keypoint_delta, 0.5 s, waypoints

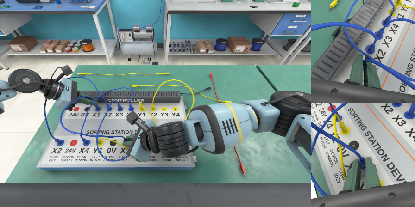R -97 443 187, -65 71 26, 33 -4 94, 11. L -254 416 345, 63 74 24, 35 1 -94, 4. Base. Head 0 51. Camera 1359, 0 78 63, 100 0 0

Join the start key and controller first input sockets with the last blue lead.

R500502501505501510498502490 L502517499495503502498504493 B500500500
